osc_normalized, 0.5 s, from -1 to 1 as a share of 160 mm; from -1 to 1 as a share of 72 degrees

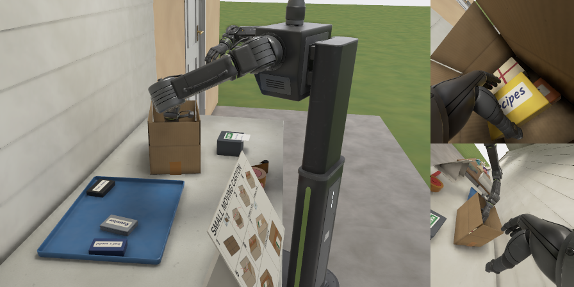R 558 -233 354, 14 35 -93, -11 94 33, 70, tips 13 -2 104, 17 80 105, 4 81 105, -10 82 102, -23 82 89. L 480 152 110, -8 9 -99, -66 74 12, 81, tips 13 15 101, 18 -94 102, 4 -94 103, -11 -94 100, -24 -93 82. Base. Camera -535 1272 746, 54 -75 -40, -81 -59 1

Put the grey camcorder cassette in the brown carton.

[0.000, 0.000, 0.000, 0.000, 0.000, 0.000, -0.73, 0.000, 0.000, 0.000, 0.000, 0.000, 0.000, 0.000, 0.000, 0.000, 0.000, 0.000, 0.000, 0.000, 0.000, 0.000, -0.003, 0.021, 0.771, 0.000, 0.003, 0.015, -1.00, 0.000, -0.010, 0.007, 0.000, 0.031, 0.012, 0.000, 0.016, 0.012, -0.001, 0.016, 0.008, 0.008, 0.037, 0.022, 0.000, 0.000, 0.000]
